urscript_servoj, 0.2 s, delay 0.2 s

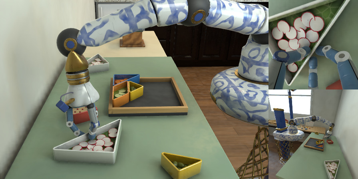R joints -26 70 -25 44 35 76 57, 644 226 32, -11 16 -98, 60 -77 -19, 13, tips 0 -15 147, 12 7 147, -13 8 147. Torso joints 531. Base. Camera 553 842 459, -5 -90 -43, -100 6 1
servoj([-0.4473, 1.2178, -0.4316, 0.7604, 0.6085, 1.3237, 0.9927])
rq_move(231)
set_thumb([0.000, -0.015, 0.147])
set_index([0.012, 0.007, 0.147])
set_middle([-0.013, 0.008, 0.147])
set_torso([0.531])
set_base([0.000, 0.000, 0.0000])

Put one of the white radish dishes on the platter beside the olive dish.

rq_move(249)
set_thumb([0.000, -0.016, 0.147])
set_index([0.004, 0.002, 0.147])
set_middle([-0.006, 0.003, 0.147])
